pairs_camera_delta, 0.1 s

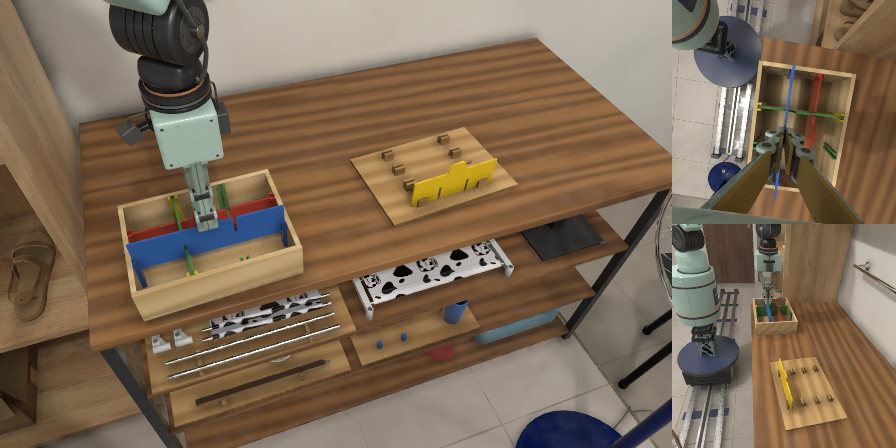R -218 -13 863, -3 67 75, -36 -70 61, 3. Camera 784, 2 -66 -76

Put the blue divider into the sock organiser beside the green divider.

position x=-1 y=+12 z=+13 rotation rx=+0.3 ry=+0.3 rz=-0.2 grip=-3
